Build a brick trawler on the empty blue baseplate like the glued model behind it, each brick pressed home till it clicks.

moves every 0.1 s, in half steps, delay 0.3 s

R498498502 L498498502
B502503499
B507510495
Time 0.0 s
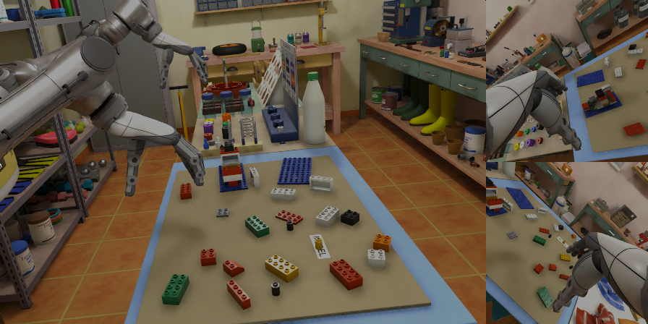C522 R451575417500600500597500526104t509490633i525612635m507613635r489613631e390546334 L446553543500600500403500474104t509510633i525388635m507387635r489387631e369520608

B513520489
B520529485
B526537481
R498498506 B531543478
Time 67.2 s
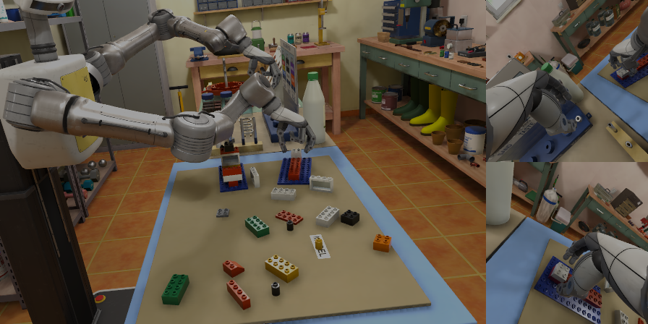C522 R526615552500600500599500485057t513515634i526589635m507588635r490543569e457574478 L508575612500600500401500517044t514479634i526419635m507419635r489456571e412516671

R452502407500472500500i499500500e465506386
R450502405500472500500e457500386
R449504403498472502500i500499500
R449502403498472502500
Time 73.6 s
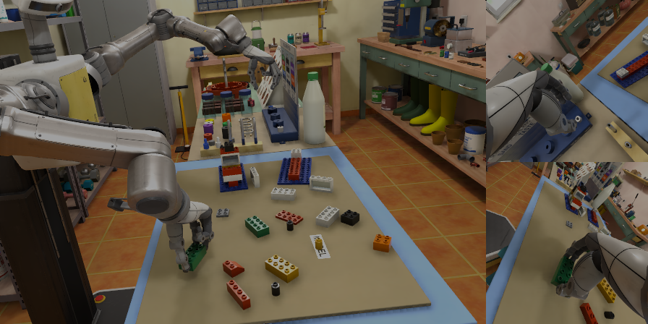C522 R460618423499600499537501593057t513514634i526587635m507588635r490543564e376527386 L508575611500600500401500517044t514479634i526419635m507419635r489456571e412516671

R549490599502530498500t502527495i499485498m500486497
R549492599502530498500t501527495i499486498r499502499
R549492599502532498500t502530494i498485498m499485497
R549490599500532498500t502534492i498483497m499483496
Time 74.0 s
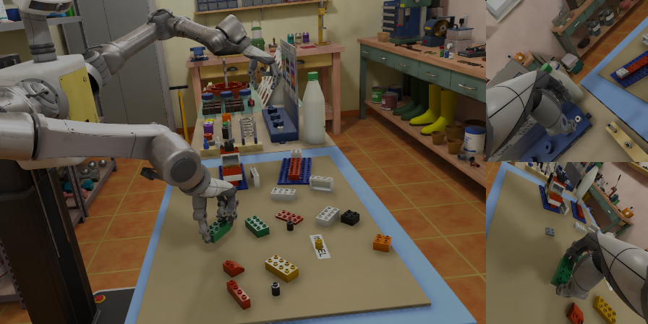C522 R471616444499600500558501581057t513514634i526587635m507588635r489545561e383533386 L508575611500600500401500517044t514479634i526419635m507419635r489456571e412516671

R549490599499530496500t503538491i498481497m499481495
R551492599499530496500t503540490i498479497m500480495
R551494597500532498500t503540490
R551492597502532498500t503540490
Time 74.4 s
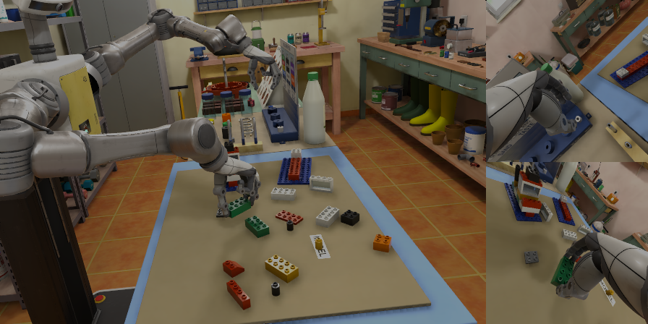C522 R482614465499600500575501566057t513514634i526587635m507588635r489546560e397546389 L508575611500600500401500517044t514479634i526419635m507419635r489456571e412516671

R549492597500532498500t503539490i498480497
R549494597500532498500t503538491i498481497m499481496e595544585
R549492597500530498500t503537491m499482496e591538594
R549492597500530498500t503536492i498482497e586534603
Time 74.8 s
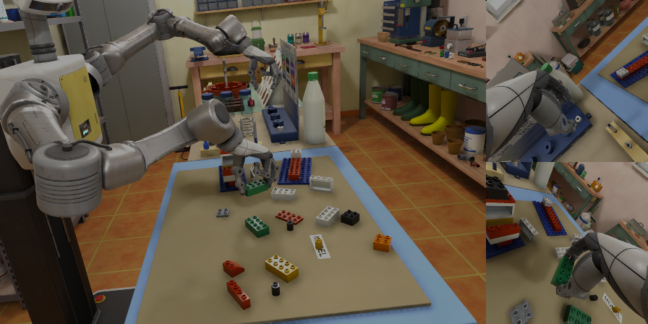C522 R494613486499600501589500546057t513514634i526587636m507587635r489547561e417562400 L508575611500600500401500517044t514479634i526419635m507419635r489456571e412516671

R551494597498530500500t502535492m499483496
R551494597498532500500t502535492i499482497
R548492595500532498500t502535492
R548492595500530498500t502535493
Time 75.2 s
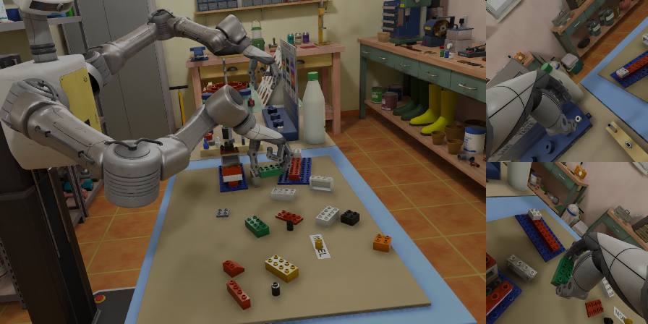C522 R503611505500600501596500527057t513514634i526587635m507587635r489547561e436570419 L508575612500600500401500517044t514479634i526419635m507419635r489456571e412516671

R548492595500530498500t502534493
R546494592498530498500t502534493i498483498e539492627
R542498584498530498500t502534493e531486623
R531508562500522498500t502534493
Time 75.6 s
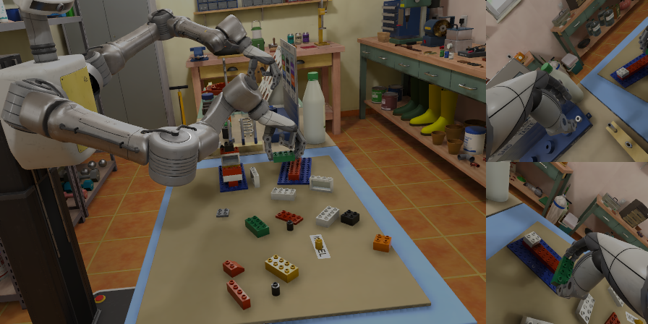C522 R516610529499600501600501501057t512513634i526587635m507587635r489547561e451573445 L508575612500600500401500517044t514479634i526419635m507419635r489456571e412516671

R518516536500510498500t502534492
R508512511500504498500t502535492
R500504500t502535492i499482497
Rt502536492
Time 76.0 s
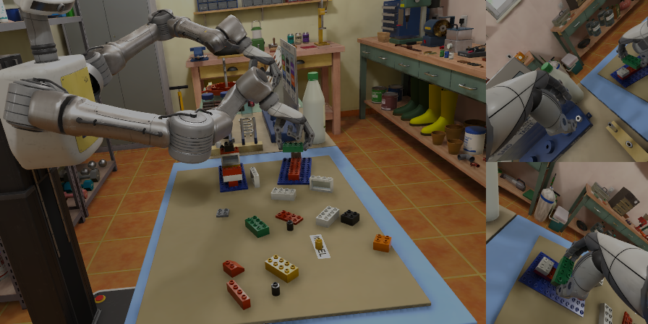C522 R525611545499600500598501483057t512513634i526587636m507587635r489547561e457571469 L508575612500600500401500517044t514479634i526419635m507419635r489456571e412516671

Rt502536492i498481497m500482496
Rt502536492i498482497
Rt502536492
Rt502535492
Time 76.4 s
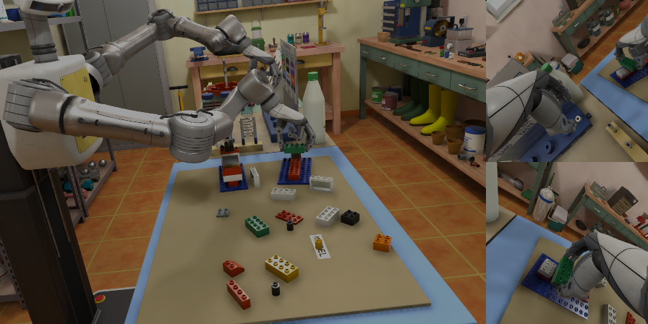C522 R525612546500600500598500482057t513514634i526587636m507587635r489547561e457572472 L508575612500600500401500517044t514479634i526419635m507419635r489456571e412516671

Rt502535492
Rt502535492
Rt502535492
R499498496t502535492
R499498494t502535492m499483495
Rt502535492i498483497
Rt502535492
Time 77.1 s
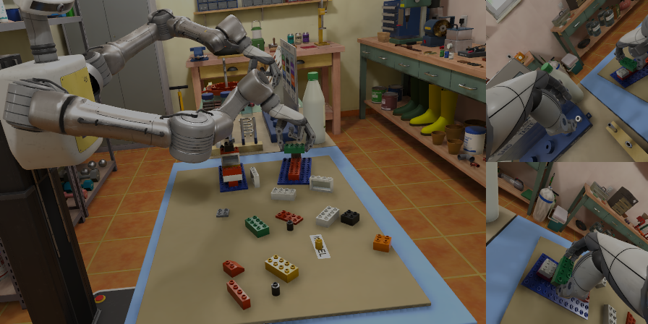C522 R526612546500600500598500482057t513513634i526587636m507587635r489547561e457572472 L508575612500600500401500517044t514479634i526419635m507419635r489456571e412516671

Rt502535492m499483496
Rt502536492i499482497
R498500498t502537492
R499506494500502500500t502537491
R499512494t502536492
R497514496t502536492
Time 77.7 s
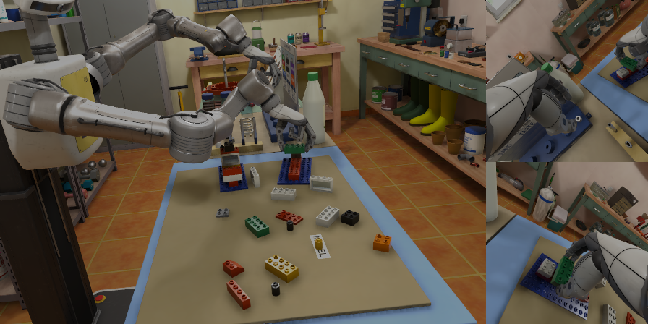C522 R526612546500600500598500482057t512513634i526587635m507587635r489547561e457572472 L508575612500600500401500517044t514479634i526419635m507419635r489456571e412516671

R498514498t502535492
R498514500t502535492
R498514502t502535492i498483497
R498512500t502535492
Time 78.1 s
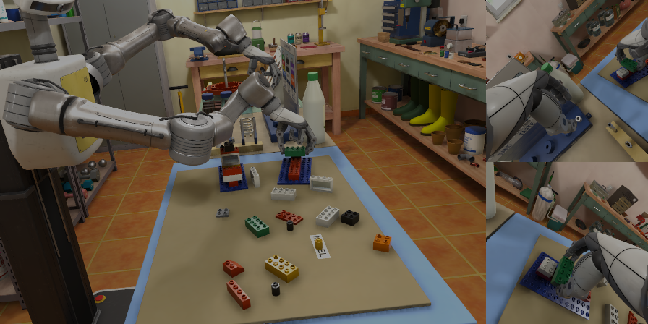C522 R526614545500600500598500481057t512513634i526587635m507587635r489547561e457573472 L508575612500600500401500517044t514479634i526419635m507419635r489456571e412516671

R498508498t502535492
Rt502535492
Rt502535492
Rt502535492m500483496
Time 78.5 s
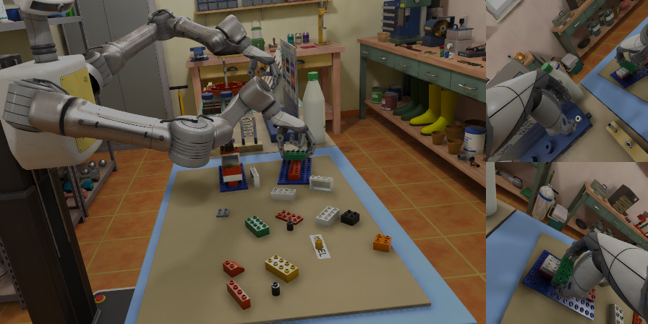C522 R526618546500600500598500481057t512513634i526587635m507587635r489547561e456575473 L508575612500600500401500517044t514479634i526419635m507419635r489456571e412516671

Rt502535492
Rt502535492
Rt502535492
R498502498t502535492
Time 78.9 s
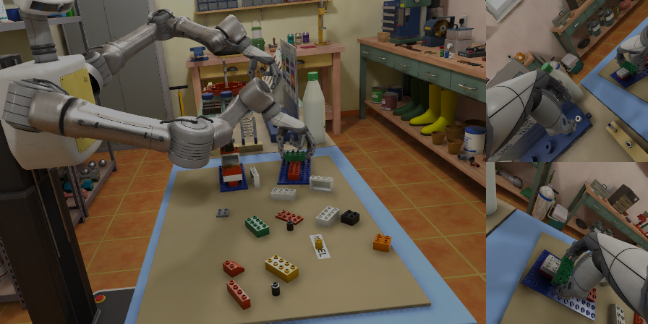C522 R526618546500600500598500481057t512513634i526587635m507587635r489547561e456575473 L508575612500600500401500517044t514479634i526419635m507419635r489456571e412516671

R498508498t502535492
R498512498t502535492
R498516498t502535492
R498518498t502535492
R498516498t501535492
Rt502536492
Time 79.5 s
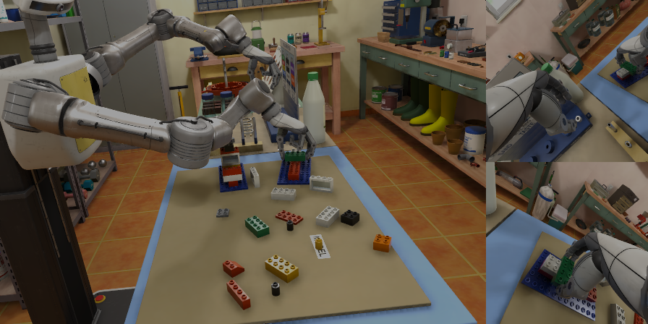C522 R526619546500600500598500481057t512513634i526587635m507587635r489547561e456576473 L507574612500600500401500517044t514479634i526419635m507419635r489456571e412516671

Rt502537492i499482498
R498512498t502538492m499483496
R498506498t502537492
R498502498t502537491
Rt502537491i498482497
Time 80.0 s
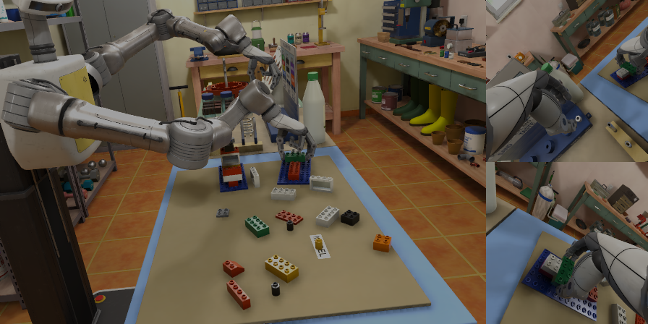C522 R526619546500600500598500481057t512513634i526587635m507587635r489547561e456576473 L507575612500600500401500517044t514479634i526419635m507419635r489456571e412516671

Rt502537492
Rt502537492
Rt502537492
R498502498t500519497i499491499m500491498
R498500498t500501500i500500501m500499500
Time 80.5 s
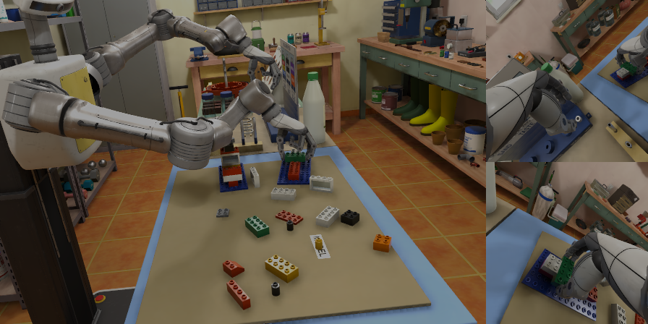C522 R526619546500600500598500481057t512513634i526587635m507587635r489547561e456576473 L508575612500600500401500517044t514479634i526419635m507419635r489456571e412516671

Rt500499500i500501500m500501500
R498498498
Rt500501500i500501500m500501500
Rt500500499i500501500m500501500
Rt499496500i500505500m500505500
Rt499492500i500507500m500508500r500498505
R498490498t499492500i500509500m500510500r501497507
R498476498t499496500m500506500r501497507
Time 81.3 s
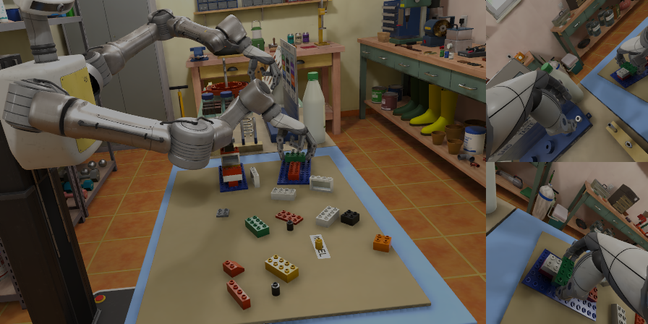C522 R526619546500600500598500481062t512511634i526589636m507589635r489547561e456576473 L508575612500600500401500517044t514479634i526419635m507419635r489456571e412516671

R499464482500496500500t500499500i500502500m500502500r500499506e505476483
R501460457500486500500r500500504
R505470432500476500500t500501500m500499500
R508486415502468500500
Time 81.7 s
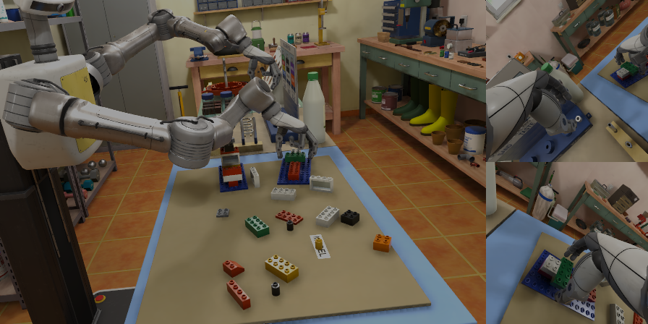C522 R526617546500600500598500481080t511503634i526598636m507599635r489543567e456575473 L508575612500600500401500517044t514479634i526419635m507419635r489456571e412516671

R509498407502464500500
R508500403500464500500e472490405
R508500403500464500500e471484412
R508500403500464500500e468484418
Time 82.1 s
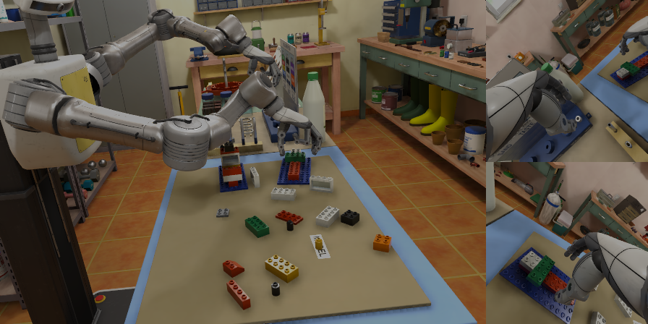C522 R527611533500600500600500497079t511503634i526598636m507599635r489543571e455572457 L508575612500600500401500517044t514479634i526419635m507419635r489456571e412516671

R508500403500466500500e468484428
R508500403502466500500e466478433
R508502401502464500500e468478440
R509502397500464500500
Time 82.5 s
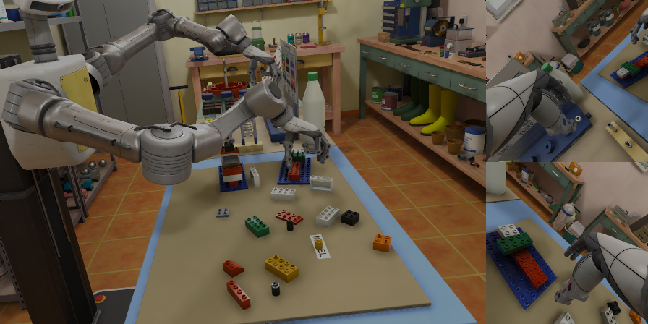C522 R530612512500600499597500526079t511503634i526598636m507598635r489543571e448569436 L508575612500600500401500517044t514479634i526419635m507419635r489456571e412516672

R510502399500464500500
R509504407500464500500
R508508414498466500500
R508508414498466500500
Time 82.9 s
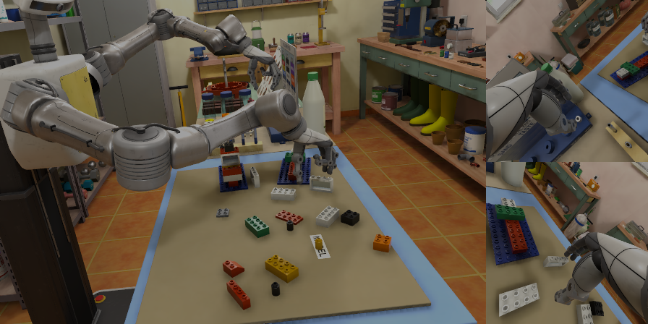C522 R532613490500600500586500551079t511503634i526598636m507598635r489543571e440563422 L508575612500600500401500517044t514479634i526419635m507419635r489456571e412516672

R506506424500470500500
R502504441500476500500
R500502465498486500500
R500500488498494500500
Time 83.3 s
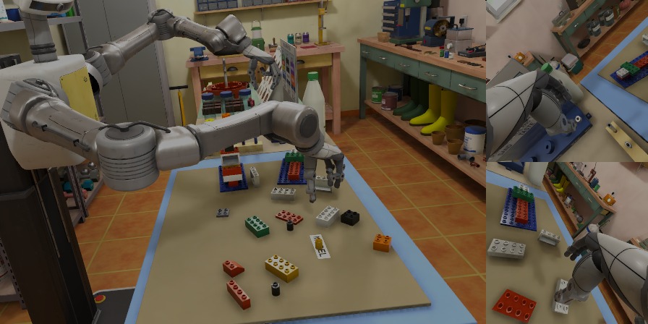C522 R534614470500600500570500572079t511503634i526598636m507598635r489543571e437561417 L508575612500600500401500517044t514479634i526419635m507419635r489456571e412516671

hold
hold
hold
hold
